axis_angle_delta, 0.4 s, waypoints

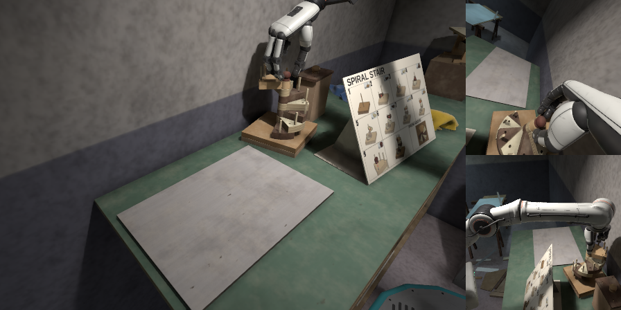R 765 -192 1085, 0 0 -100, 66 75 0, 36, tips 22 38 177, 33 95 178, 9 95 178, -14 57 94, -31 55 84. Base. Camera 525 635 1349, 38 -73 -56, -89 -46 -1

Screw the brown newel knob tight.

position: 0.0 0.0 -0.1; rotation: 0.57 0.69 -0.44 0.4; gripper: 2.6; thumb: 0.0 0.5 0.0; index: 0.0 -0.7 0.0; middle: 0.0 -0.7 0.0; ring: 0.0 0.0 -0.1; little: 0.0 0.0 0.0
base: 0.0 0.0 0.0
